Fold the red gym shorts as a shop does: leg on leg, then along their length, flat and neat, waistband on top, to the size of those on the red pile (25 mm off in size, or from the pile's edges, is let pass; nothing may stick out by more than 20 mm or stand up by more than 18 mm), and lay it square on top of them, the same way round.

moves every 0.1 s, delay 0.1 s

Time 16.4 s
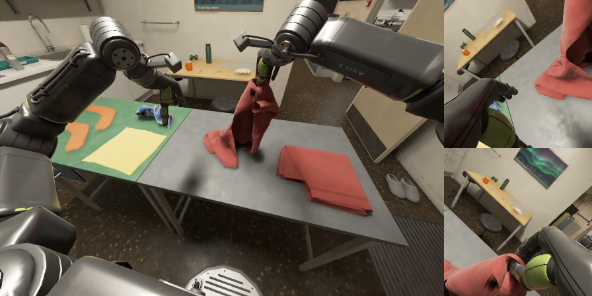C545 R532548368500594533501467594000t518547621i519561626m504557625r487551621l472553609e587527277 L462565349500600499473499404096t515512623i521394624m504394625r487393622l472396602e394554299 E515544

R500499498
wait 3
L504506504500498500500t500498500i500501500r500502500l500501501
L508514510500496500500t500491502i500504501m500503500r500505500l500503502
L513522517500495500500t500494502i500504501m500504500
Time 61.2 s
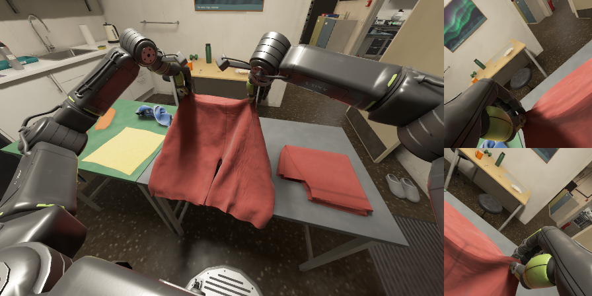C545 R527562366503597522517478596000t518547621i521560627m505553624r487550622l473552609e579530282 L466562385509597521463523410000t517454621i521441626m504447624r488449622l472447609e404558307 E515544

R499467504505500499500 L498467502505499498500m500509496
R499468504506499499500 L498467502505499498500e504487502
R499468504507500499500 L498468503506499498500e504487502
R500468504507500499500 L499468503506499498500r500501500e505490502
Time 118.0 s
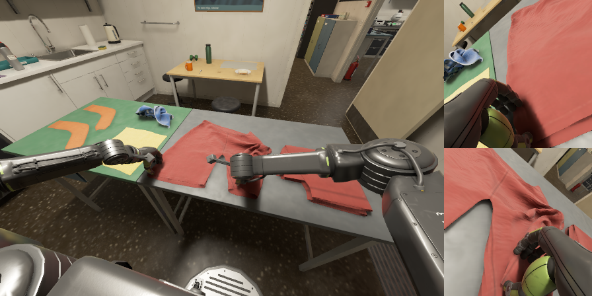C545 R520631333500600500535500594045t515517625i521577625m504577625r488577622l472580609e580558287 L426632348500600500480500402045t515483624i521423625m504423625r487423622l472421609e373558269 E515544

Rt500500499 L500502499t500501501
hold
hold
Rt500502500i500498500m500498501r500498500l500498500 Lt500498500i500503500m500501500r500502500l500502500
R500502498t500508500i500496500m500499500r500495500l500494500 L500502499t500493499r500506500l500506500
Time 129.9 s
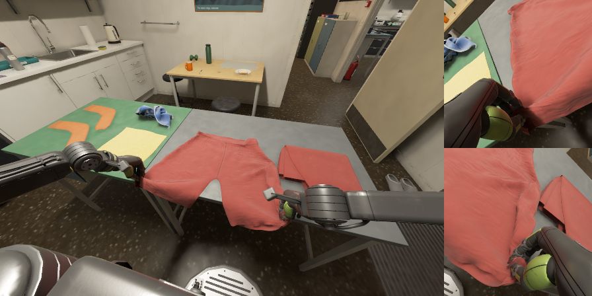C545 R551627290494597477525524594000t515545621i523558626m505560625r487553621l472554609e618552257 L415628329496599487474487404000t516453621i522440626m503445625r488449622l473447609e369557250 E515544

hold
hold
hold
hold
hold
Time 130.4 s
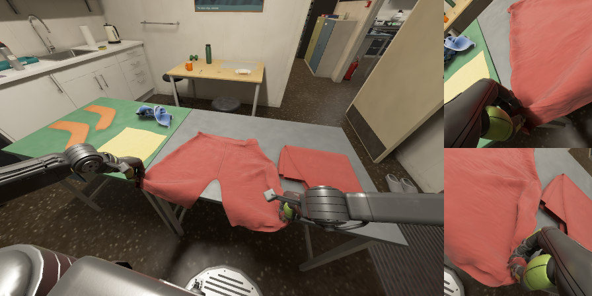C545 R551628290494597477525524594000t515545621i523558626m505560625r487553621l472554609e619552257 L415628329496599487474487404000t516453621i522440626m503445625r488449622l473447609e369557250 E515544

R500500500
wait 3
Lt504469481
Rt504521488i497485493m499493496r500505501l499506501 Lt502480489i498518493m502504498r499494501l499495501
Rt501494500i498504499m499507499r500513501l498514502 Lt500508500i499499498m501489500r500486501l498483502
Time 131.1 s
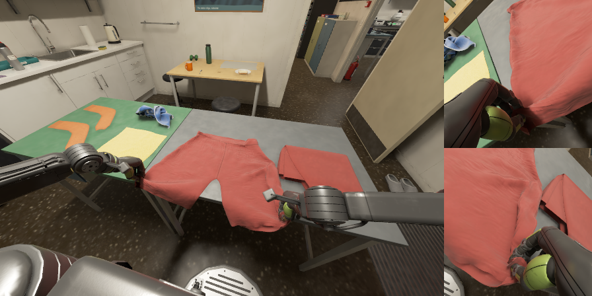C545 R551628290494597477525524594000t515545621i523558626m505560625r487553621l472554609e618553257 L415628329496599487474487404000t516453621i522440626m503445625r488449622l473447609e369557250 E515544

Rt500472503i499519500m499518500r500523500l499524500 Lt499530503i500484499m501479501r500477500l498476501
Rt501467503i500521500r501518500l501521499 Lt499535503i500480499m501481500r501477499l500481500
Rt500472502i500521499m500514500 Lt499529502i500482500m500484500
R501499500t500489500i500508499m500505500r500507500l502506499 Lt499511500i500493500m500493500l502493498
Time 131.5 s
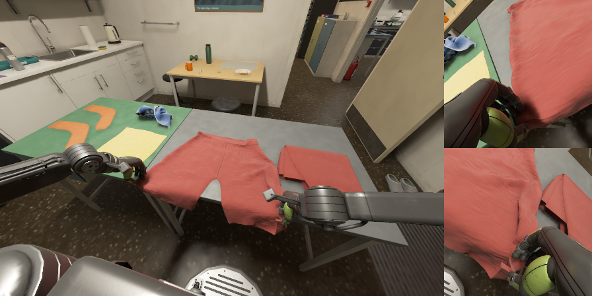C545 R551628290494597477525524594034t515524624i521573626m504575625r487573622l471576610e618553257 L415628329496599487474487404033t516475624i521427625m504427625r487428622l471425611e369557250 E515544

Rt500498500i500501500 Lt500502500i500499500
hold
Li500501500l500499500
Lt500499500
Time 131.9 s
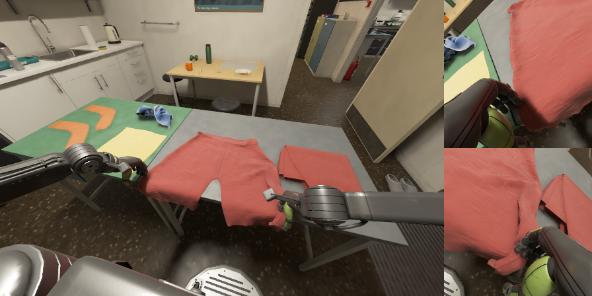C545 R551628290494597477525524594051t515514624i521580625m504580625r487580622l473582609e618552257 L415628329496599487474487404052t515487624i521420625m504420625r488421622l472418609e369557250 E515544

hold
hold
hold
hold
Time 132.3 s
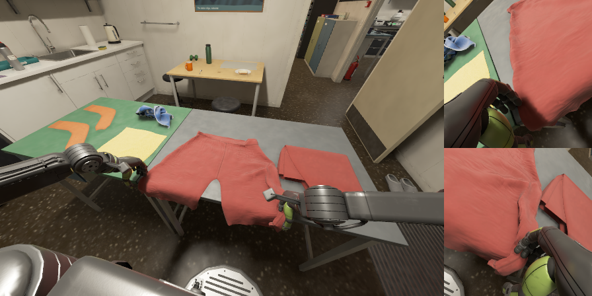C545 R551628290494597477525524594051t515514624i521580625m504580625r487580622l473582609e618552257 L415628329496599487474487404050t515486624i521421625m504420625r488421622l472418609e369557250 E515544

L501499500
hold
hold
L501499499
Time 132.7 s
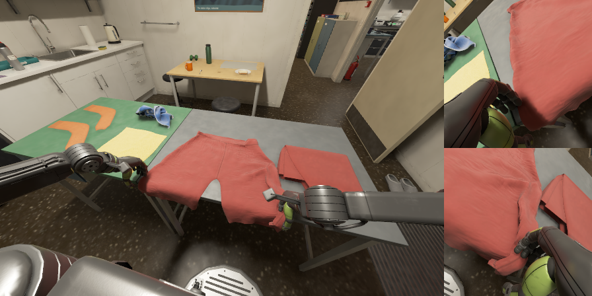C545 R551628290494597477525524594051t515514624i521580625m504580625r487580622l473582609e618552257 L415628329496599487474487404050t515486624i521421625m504420625r488421622l472418609e369557251 E515544

hold
hold
R501491499 L501490499
R502481500 L501480500
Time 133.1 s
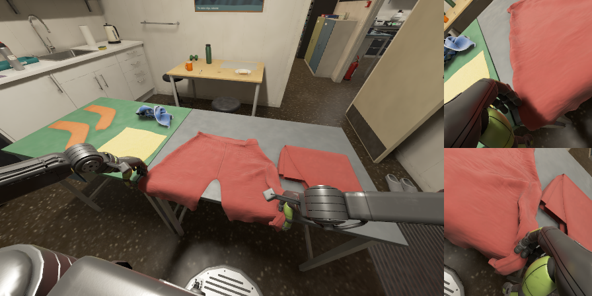C545 R551628290494597477525524594051t515514624i521580625m504580625r487580622l473582609e618552257 L415629329496599487474487404050t515486624i521421625m504420625r488421622l472418609e369557251 E515544

R504470502 L499469500
R506464503 L499462501e500504495
R512463505503500499500 L500460507502500500500
R519466508506500498500 L502463514505500499500
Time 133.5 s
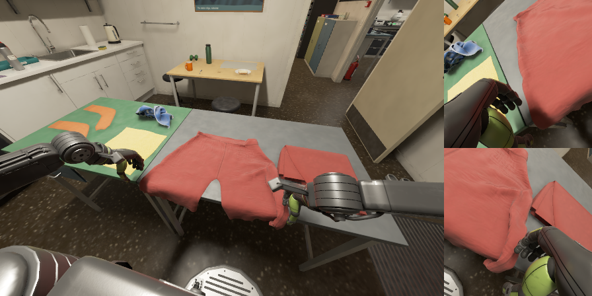C545 R552616291493597477525524594051t515514624i521580625m504580625r487580622l473582609e620546254 L415616329496599487474487404050t515486624i521421625m504420625r488421622l472418609e369558248 E515544

R525470509507500498500 L503466520506500498500
R529473510506500498500 L504469525505500498500
R531474512505500499500 L505471527504500499500
R530476512504500499500 L504473527504500499500
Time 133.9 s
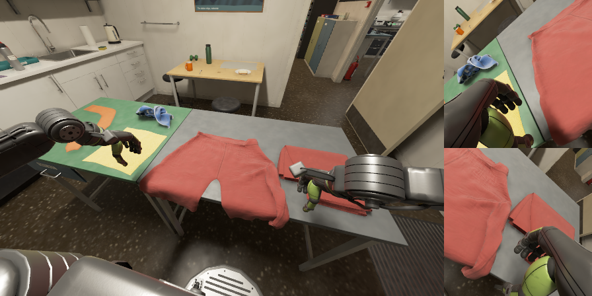C545 R562603296496599486526514595051t515514624i521580625m504580625r487580622l473582609e625541243 L416602338499600495474495404050t515486624i521421625m504420625r488421622l472418609e369558253 E515544

R523482508503500499500 L503479520503500500500
R514489504502500499500 L502487512502500500500
R507494502 L502493505
hold
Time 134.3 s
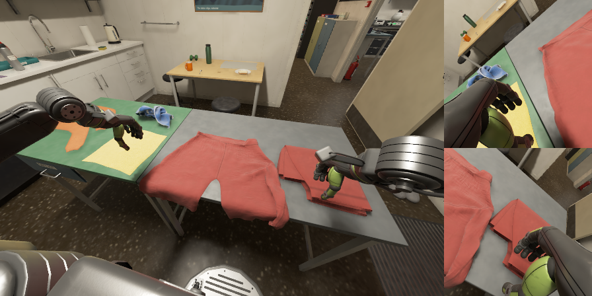C545 R572595300498600491526510596051t515514624i521580625m504580625r487580622l473582609e628541233 L417593347500600499474499404050t515486624i521421625m504420625r488421622l472418609e370556260 E515544

L500499499
R500500499
hold
hold
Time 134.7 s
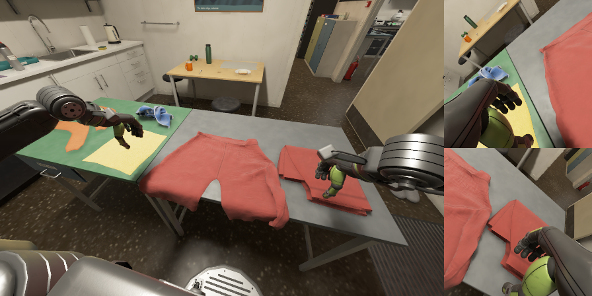C545 R573595300498600491526509596051t515514624i521580625m504580625r487580622l473582609e628541233 L417592348500600499474499404050t515486624i521421625m504420625r488421622l472418609e371556261 E515544

hold
hold
hold
hold
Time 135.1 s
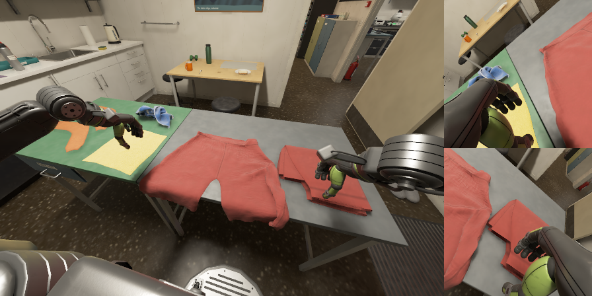C545 R573595300498600491526509596051t515514624i521580625m504580625r487580622l473582609e628541233 L417592348500600499474499404050t515486624i521421625m504420625r488421622l472418609e371556261 E515544

hold
hold
hold
hold
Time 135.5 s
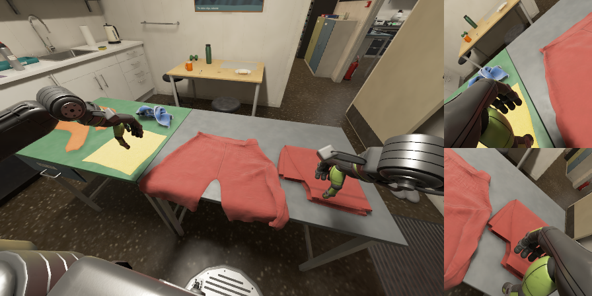C545 R573595300498600491526509596051t515514624i521580625m504580625r487580622l473582609e628541233 L417592348500600499474499404050t515486624i521421625m504420625r488421622l472418609e371556261 E515544

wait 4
E504501
E522504
E551508
E584513
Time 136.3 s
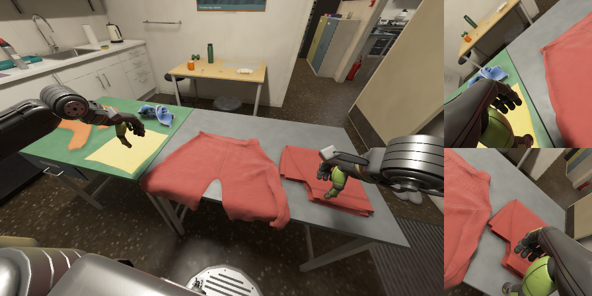C545 R575595298498600491529509595051t515514624i521580625m504580625r487580622l473582609e628541230 L421592350500600499471499404050t515486624i521421625m504420625r488421622l472418609e372556264 E516544

R500499499501500500500 E614518
E636522
E646524
R501500499 E645524
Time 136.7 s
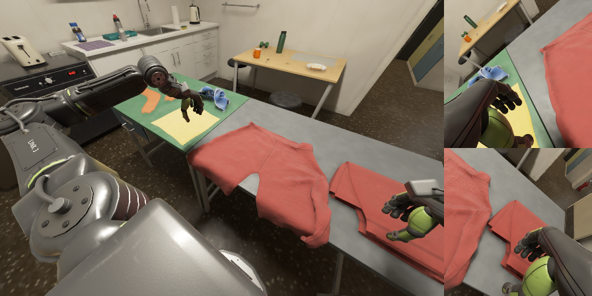C549 R600593259494600494567509574051t515514624i521580625m504580625r487580622l473582609e619539174 L483590372500600499433499426050t515486624i521421625m504420625r488421622l472418609e402554315 E542548

E633521
E611518
E579513
E545507
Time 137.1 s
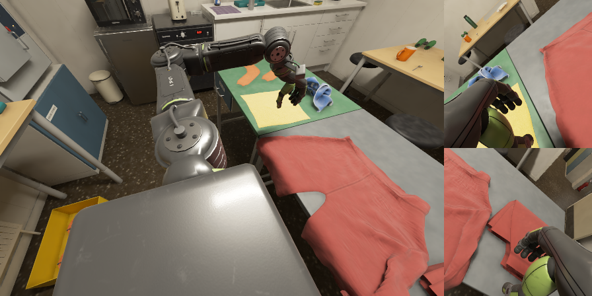C555 R603590197492600498597509524051t515514624i521580625m504580625r487580622l473582609e571536116 L570588356499600500403499476050t515486624i521421625m504420625r488421622l472418609e471552355 E576554

hold
hold
hold
hold
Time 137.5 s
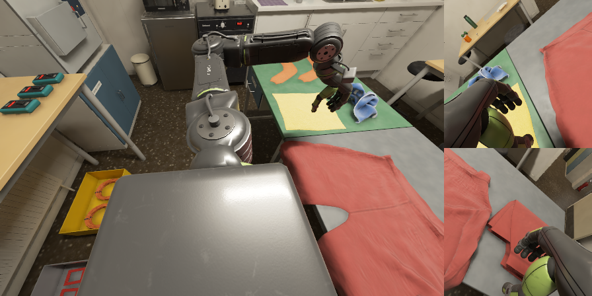C556 R598590182491600499599509508051t515514624i521580625m504580625r487580622l473582609e554536106 L589587344499600500400499492050t515486624i521421625m504420625r488421622l472418609e491551358 E585555

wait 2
E496500
E480498
E452495
E419492
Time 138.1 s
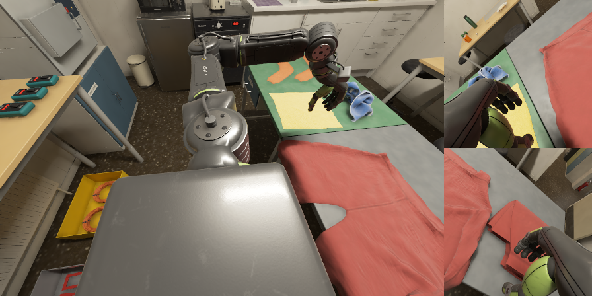C556 R599590186491600499599509513051t515514624i521580625m504580625r487580622l473582609e559536109 L584587348499600500401499487050t515486624i521421625m504420625r488421622l472418609e485551357 E582555

E389488
E367486
E356485
E358485
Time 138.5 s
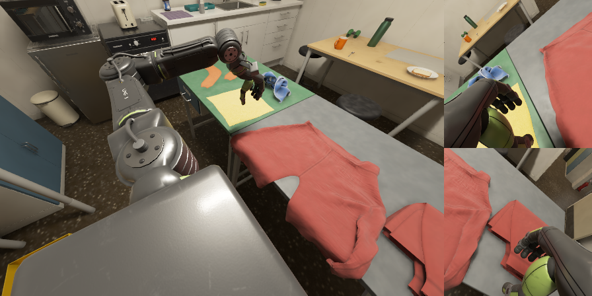C553 R606591237493600495581509557051t515514624i521580625m504580625r487580622l473582609e606537150 L516589372499600500418499442050t515486624i521421625m504420625r488421622l472418609e425552335 E555552

E371487
E394489
E427492
hold
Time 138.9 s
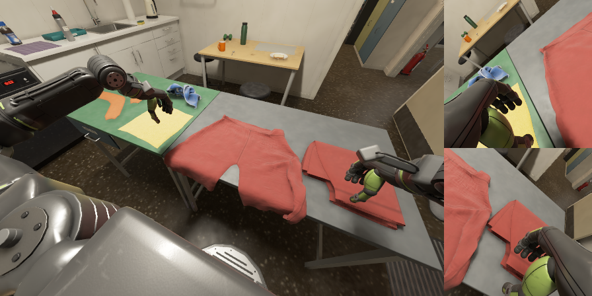C550 R583593289497600492540509591051t515514624i521580625m504580625r487580622l473582609e628539215 L436590359500600499460499408050t515486624i521421625m504420625r488421622l472418609e378554280 E523549

hold
hold
hold
hold
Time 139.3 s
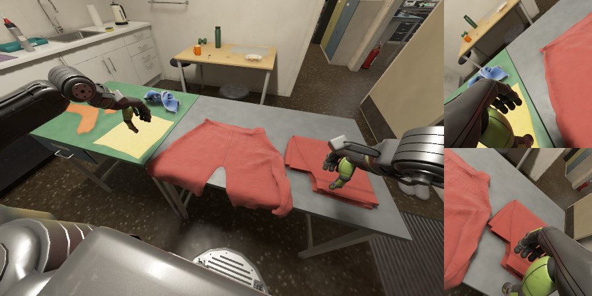C549 R577593297497600492531509595051t515514624i521580625m504580625r487580622l473582609e629539227 L424590353500600499469499405050t515486624i521421625m504420625r488421622l472418609e373554268 E518548

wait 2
B500502498
B498507491
B496516480
B494525469
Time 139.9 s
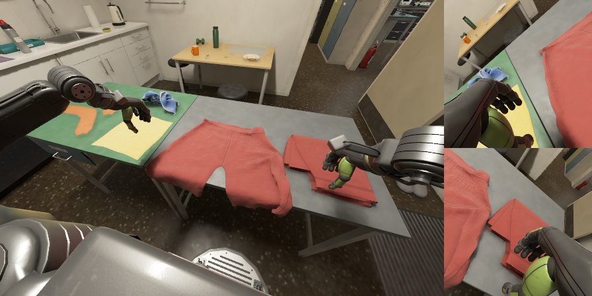C549 R576593297497600492531509595051t515514624i521580625m504580625r487580622l473582609e628539228 L424590353500600499469499405050t515486624i521421625m504420625r488421622l472418609e372554267 E518548

B493533459
B491541450
B490548441
B490553434
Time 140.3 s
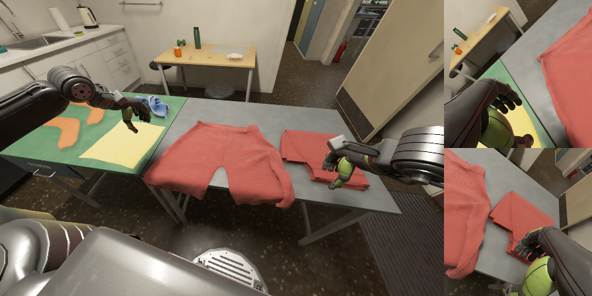C549 R576593297497600492531509595051t515514624i521580625m504580625r487580622l473582609e630539231 L424590353500600499469499405050t515486624i521421625m504420625r488421622l472418609e374554265 E518548

B489557429
B489560425
B489561424
B489561424
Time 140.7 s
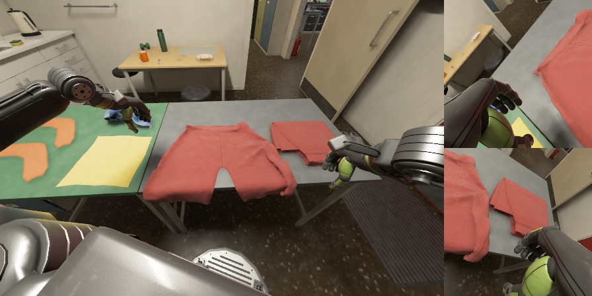C549 R577593297497600492531508595051t515514624i521580625m504580625r487580622l473582609e632539231 L424590353500600499469499405050t515486624i521421625m504420625r488421622l472418609e375554265 E518548

B488561424
B489558427
B490555432
B490550438
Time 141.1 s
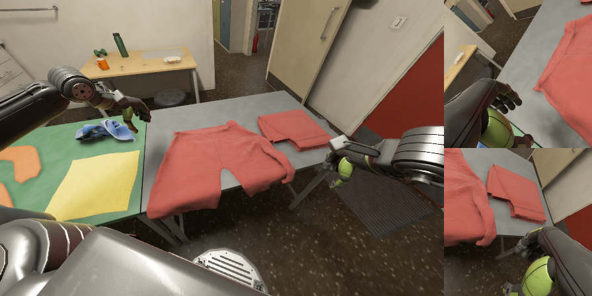C549 R577593297498600492531508595051t515514624i521580625m504580625r487580622l473582609e632539231 L424590353500600499469499405050t515486624i521421625m504420625r488421622l472418609e375554265 E518548

B491544445
B492536454
B493529463
B495521473
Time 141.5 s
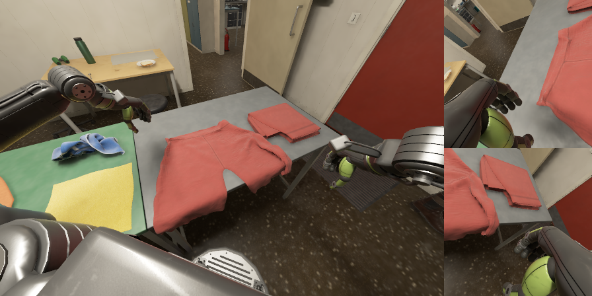C549 R577593297498600492531508595051t515514624i521580625m504580625r487580622l473582609e631539228 L425591353500600499469499405050t515486624i521421625m504420625r488421622l472418609e375554266 E518548

B497513485
hold
hold
hold
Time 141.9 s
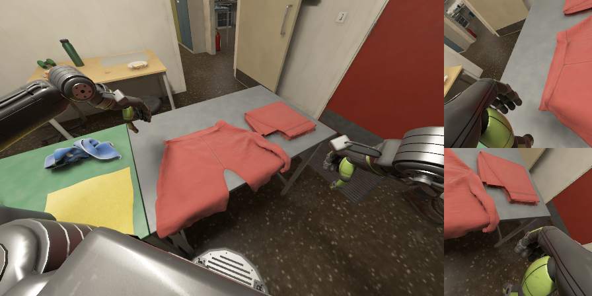C549 R577593297498600492531509595051t515514624i521580625m504580625r487580622l473582609e630539226 L425590353500600499469499405050t515486624i521421625m504420625r488421622l472418609e374554268 E518548

hold
hold
hold
hold
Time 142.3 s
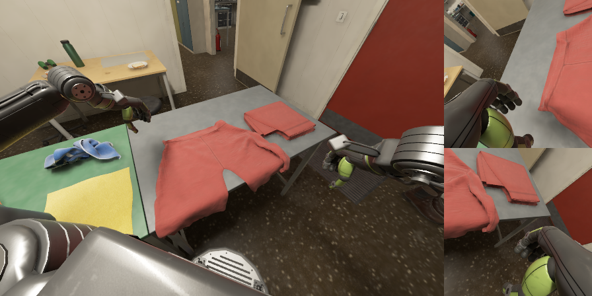C549 R577593297497600492531509595051t515514624i521580625m504580625r487580622l473582609e629539227 L424590353500600499469499405050t515486624i521421625m504420625r488421622l472418609e373554268 E518548

hold
R501500506501502500500t500501500i500499500m500499500 L503503501500498500500t500499500i500502500m500502500r500501500l500501500
R500500514501505500500t500502500i500500501r500499500l500499500 L505508504500496500500t500494500i500503500r500504500l500505500
R498501523501508499500t500506500i500498500 L506513507500493500500t500495500i500504500m500505500
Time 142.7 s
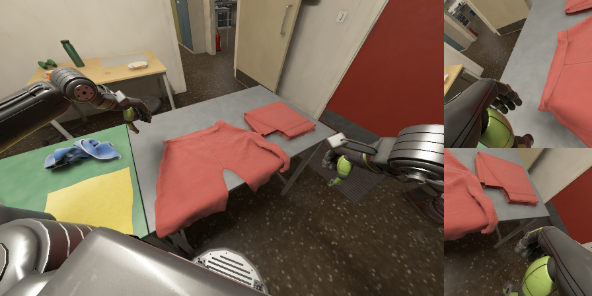C549 R577593299497600493533508594050t515514624i521579625m504579625r487580622l473582609e628539229 L424592353500600499471499404049t515485624i521422625m504421625r488421622l472419609e373554269 E518548

R497501530502510499500t500501500i500499500r500498500l500498500 L508517509500491500500t501488499i500506500r500505500l500505500
R498503532502512499500t500506500i500496500m500498500 L508519510501490500500t500497500i500504500m500504500r500505500l500504500
R498504531503512499500t500499500i500499500m500499500r500498500l500498500 L508519509501489500500t500497500r500506500l500505500
R497505530503512499500t500505500i500497500m500498500 L508519508500488500500t501485497i500509499m500506499r500505500l500505500
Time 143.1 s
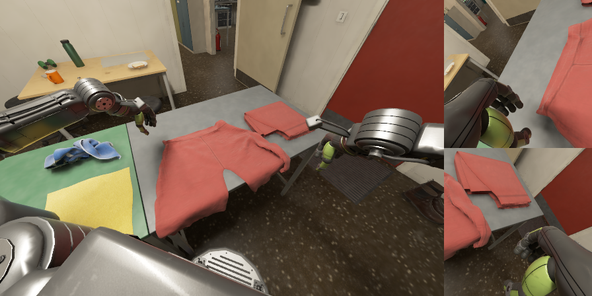C549 R576594310498600495546506588045t515518624i521578625m504578625r487578622l473580609e624537241 L427599357500600499482499402035t516476624i521427625m504425625r488426622l472425609e374554273 E518548

R497506530503513499500t500499500i500499500m500499500r500498500l500498500 L509520508500488500500t500497500i500504500m500505500r500505500l500505500
R497507530503514499500t500504500i500497500l500499500 L508520508501488500500t499499501i500504500m500505500r500505500l500505500
R496509529503514499500t500498500i500499500m500499500e478500530 L507520508501489500500t499502502i500503501m500504501r500505500l500505500
R496511528502513499500 L506520507500491500500m500505500
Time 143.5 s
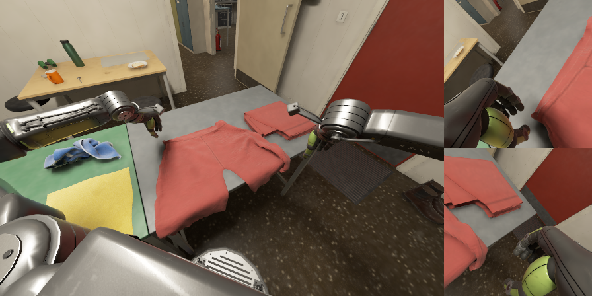C549 R574597324499600499563502578041t515520624i521575625m504577625r487576622l472578609e616538255 L431608361500600500501500400025t516471624i521432625m504431625r488433622l472431609e378554280 E518548

R496514527501512499500i500501500m500499500 L506519506500492500500t500496500i500505500m500505500r500503500l501503500
R496518524500511500500 L506519505500493500500t500493498i500504499m500502499
R496521522500511500500 L505517505500494501500t501484495i500509497m500504498r500502500l500502500
R496523520501511500500 L505516505501494501500t500496499i500503499m500501500
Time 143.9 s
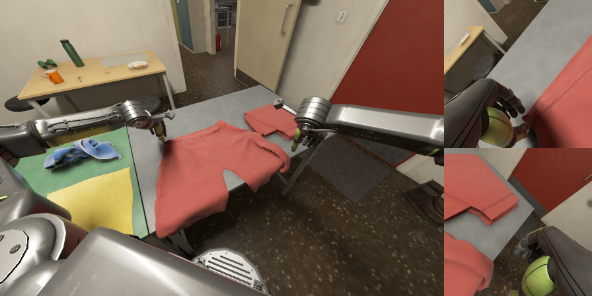C549 R572605338500600499578500563042t515518624i521575625m504576625r487576622l472578609e606541266 L433619364500600499515499401015t515467624i521438625m504436625r488437622l473435609e381555286 E518548

R496523518501511500500 L505515504501494500500t501492498i500505499m500503500r500502500l500502500
R497518512501508500500 L503510502500496500500t500505502i500497501m500499501
R498511506501505500500 L501505500500498500500t501492497i500504499m500503499
R500504501 L501501499t499504501i500498501m500501500r500504500l500504500
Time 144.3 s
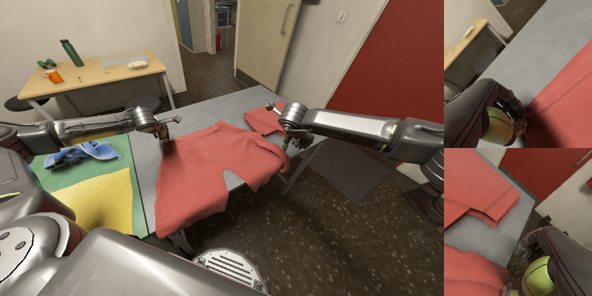C549 R571615345500600500586500551042t515518624i521575625m504576625r487576622l472578609e598547274 L435625366500600500522500402006t516461622i521442624m504438625r488439622l473437609e384557290 E518548

Lt500497499i500502499m500502499l500504500
L501498499500500500500t499506502i500497501m500499501
Lt500498500i500501500m500501500
Lt501493498i500503499
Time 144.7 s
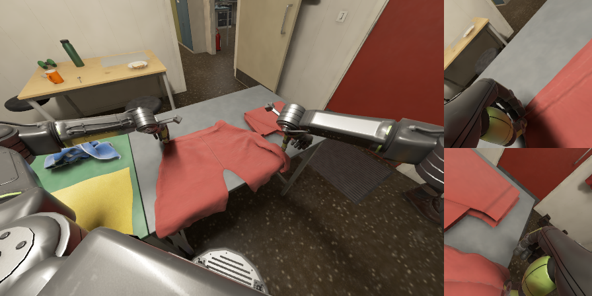C549 R571615346500600501587500550042t515518624i521575625m504576625r487576622l472578609e597548275 L435625366500600500522500403005t515461622i521442624m504440625r488443622l472441609e385557291 E518548

Lm500502499r499501500l500501500
R500499499 Lt500497500i500502500
Lt499502501i500499501r500501500
Lt499505502m500500501r500501500l500501500
Lr500502500l500502500
